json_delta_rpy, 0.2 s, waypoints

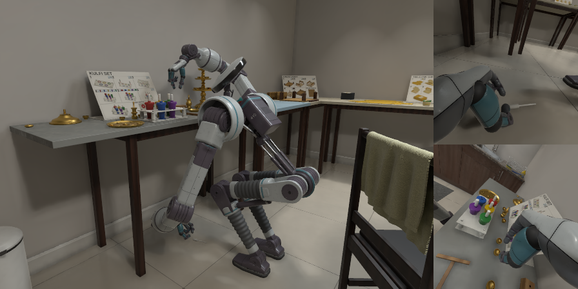R 615 47 999, 0 0 -100, 20 98 0, 12, tips 21 35 153, 23 81 155, 9 54 92. L 456 109 33, -62 -27 -74, -32 94 -7, 12, tips 24 -35 133, 26 -81 136, 8 -54 93. Base. Camera -654 1268 1047, 60 -77 -24, -79 -61 0

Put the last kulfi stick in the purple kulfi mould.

{"right": {"position": {"x": -0.1, "y": 0.1, "z": 0.2}, "thumb": {"thumb_x": -0.2, "thumb_y": 0.3, "thumb_z": 0.0}, "index": {"index_x": -0.1, "index_y": 0.6, "index_z": -0.7}, "middle": {"middle_x": 0.0, "middle_y": 0.0, "middle_z": 0.2}}, "left": {"position": {"x": -20.4, "y": -5.4, "z": -8.0}, "rotation": {"roll": 0.0, "pitch": 0.0, "yaw": -1.5}, "thumb": {"thumb_x": -0.1, "thumb_y": 0.0, "thumb_z": 0.1}, "index": {"index_x": 0.0, "index_y": -0.2, "index_z": 0.1}, "middle": {"middle_x": 0.0, "middle_y": 0.0, "middle_z": 0.1}}, "base": {"forward": 0.0, "left": 0.1, "turn_left": 0.0}}
